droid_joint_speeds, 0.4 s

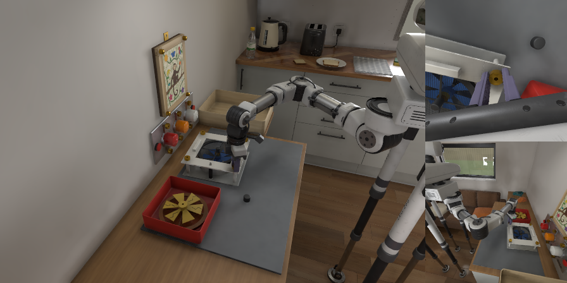R joints 44 95 -88 111 -85 90 36, 696 95 98, 0 -1 -100, -52 85 0, 22. Torso joints 588. Base. Camera 487 916 798, 29 -77 -57, -94 -34 0

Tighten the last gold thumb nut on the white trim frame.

[0.00, 0.05, -0.03, 0.00, 0.04, -0.04, 1.96, 1.00, -0.003, 0.000, 0.000, 0.000]
